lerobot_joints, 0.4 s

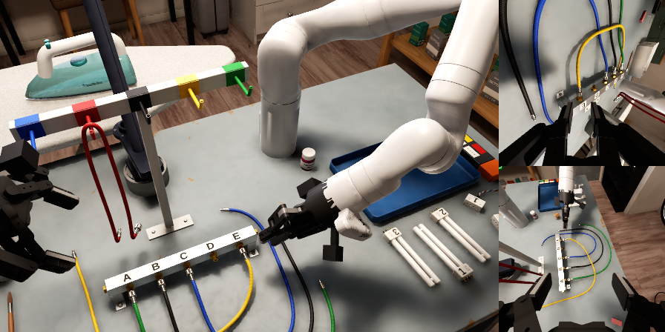R joints -7 -9 3 123 -45 68 101, 338 -177 344, 20 63 -75, 95 -31 -1, 85. L joints -37 57 -57 117 2 40 1, 344 134 106, -33 -64 -69, -8 -71 70, 28. Camera 713 -136 779, -59 34 -73, 51 86 -1
{"right_j1.pos": -7.5, "right_j2.pos": -9.2, "right_j3.pos": 3.2, "right_j4.pos": 123.0, "right_j5.pos": -44.7, "right_j6.pos": 68.0, "right_j7.pos": 100.8, "right_grip.pos": 100, "left_j1.pos": -37.2, "left_j2.pos": 57.2, "left_j3.pos": -57.4, "left_j4.pos": 117.3, "left_j5.pos": 1.9, "left_j6.pos": 39.9, "left_j7.pos": 0.5, "left_grip.pos": 32}

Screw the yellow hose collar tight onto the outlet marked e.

{"right_j1.pos": -7.5, "right_j2.pos": -9.3, "right_j3.pos": 3.3, "right_j4.pos": 123.0, "right_j5.pos": -44.7, "right_j6.pos": 68.0, "right_j7.pos": 100.9, "right_grip.pos": 100, "left_j1.pos": -29.8, "left_j2.pos": 39.2, "left_j3.pos": -57.1, "left_j4.pos": 111.0, "left_j5.pos": -0.4, "left_j6.pos": 52.8, "left_j7.pos": -11.6, "left_grip.pos": 100}
